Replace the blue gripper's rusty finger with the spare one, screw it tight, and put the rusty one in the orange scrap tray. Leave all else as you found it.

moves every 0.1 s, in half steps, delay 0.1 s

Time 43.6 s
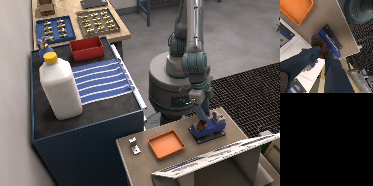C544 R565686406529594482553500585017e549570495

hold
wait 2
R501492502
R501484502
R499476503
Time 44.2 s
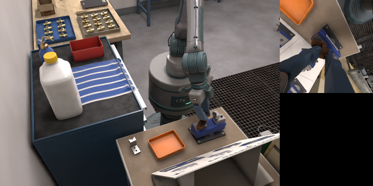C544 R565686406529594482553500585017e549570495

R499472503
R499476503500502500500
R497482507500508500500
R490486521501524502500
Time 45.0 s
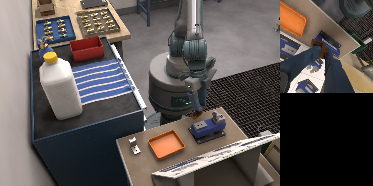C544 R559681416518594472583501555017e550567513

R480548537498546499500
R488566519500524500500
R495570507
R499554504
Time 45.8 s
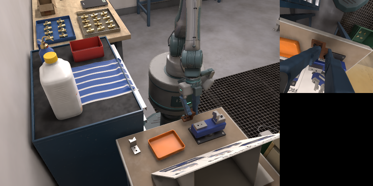C544 R556698421511594469593501536017e550568506

hold
R502506501
R502514501499500497500
R502522501
R500522500499500497500
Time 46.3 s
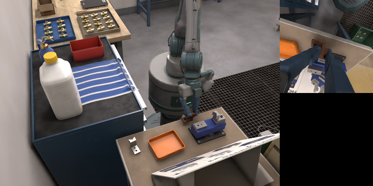C544 R556701420513594468593500536017e549568503

R501518503
R499512502
R499506502
R499504502
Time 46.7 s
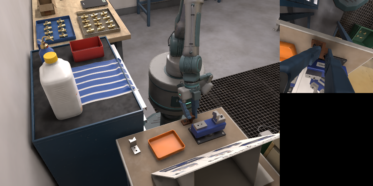C544 R556705420513594468593499536017e549569499

hold
hold
R499498502
hold
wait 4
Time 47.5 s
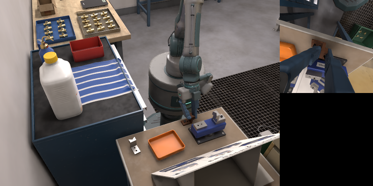C544 R556705420513594468593499536017e549569499

hold
hold
R499496502500500500528
R499498502
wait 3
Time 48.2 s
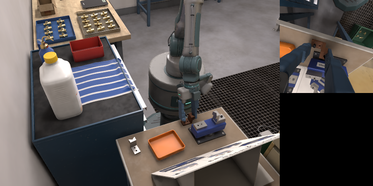C544 R556705420513594468593499536045e549569499

R501498503
R503496503
R505488504
R505476504
R503464503
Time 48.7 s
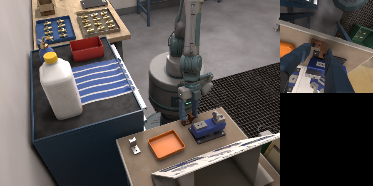C544 R557704421513594469593499536045e549569500

R500456500
R485458494502498501500
R463466484504498501500
R434476470507496505500
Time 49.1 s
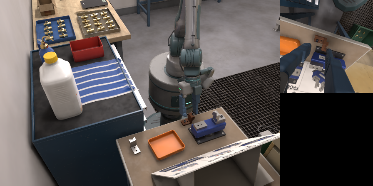C544 R555696420513594469593499537045e549568507

R411488458509494506500
R393496450509494506500
R385500448508494506500
R383500447510494507500
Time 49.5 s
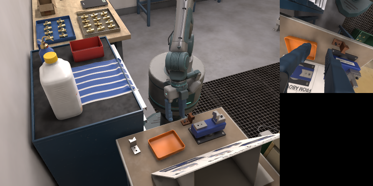C544 R537694410512596475591499540045e546569499

R384498446510494507500
R384498446510492507500
R385498448509492509500
R391500450509494509500
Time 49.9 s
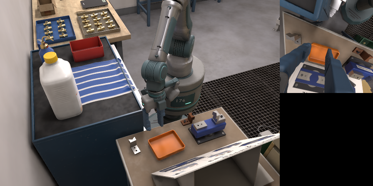C544 R513694399510598483589499546045e536574485

R400500453508494506500
R422500463506496505500
R447498476504498505500
R473496487
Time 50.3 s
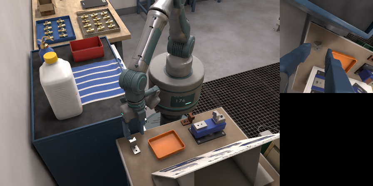C544 R494694390507599489587499549045e526582473

hold
hold
hold
hold
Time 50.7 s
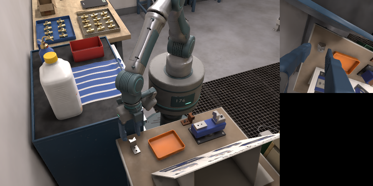C544 R492694389506599489587500549045e525583471

hold
hold
R504496502
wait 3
R500508500500498500500
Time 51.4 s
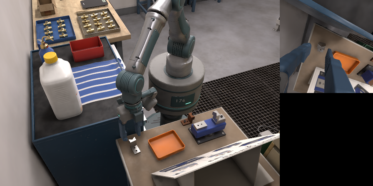C544 R492694389506599489587500549045e525583471

R500518500
R498534499
R500540500
R499540502
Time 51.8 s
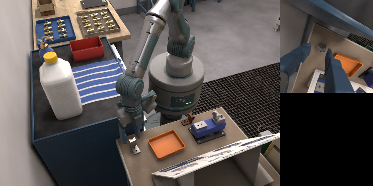C544 R492700388507599490587499550045e523585468

R497530501
R496518500
R498508499
R500502500
